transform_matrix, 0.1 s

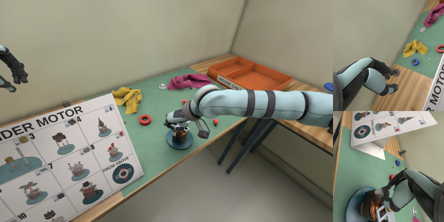R 508 -80 93, 18 -8 -98, 38 93 -1, 1, tips 15 28 90, 15 47 91, 6 37 54. L 483 308 327, 0 0 -100, -99 -12 0, 23, tips 13 -22 104, 20 -57 105, 5 -57 106. Base. Camera 175 -7 506, 72 -8 -69, -10 -99 2
right matrix: -0.909 0.376 0.179 0.508 0.368 0.927 -0.080 -0.080 -0.196 -0.007 -0.981 0.093; gripper: 0.001; thumb: 0.015 0.028 0.090; index: 0.015 0.047 0.091; middle: 0.006 0.037 0.054
left matrix: 0.121 -0.993 0.000 0.483 -0.993 -0.121 0.001 0.308 -0.001 0.000 -1.000 0.327; gripper: 0.023; thumb: 0.013 -0.022 0.104; index: 0.020 -0.057 0.105; middle: 0.005 -0.057 0.106
base: 0.000 0.000 0.000

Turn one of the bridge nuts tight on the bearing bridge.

right matrix: -0.691 0.710 0.137 0.508 0.695 0.705 -0.144 -0.081 -0.199 -0.004 -0.980 0.091; gripper: 0.000; thumb: 0.016 0.035 0.087; index: 0.017 0.038 0.087; middle: 0.005 0.037 0.054
left matrix: 0.121 -0.993 -0.001 0.484 -0.993 -0.121 0.001 0.307 -0.001 0.001 -1.000 0.327
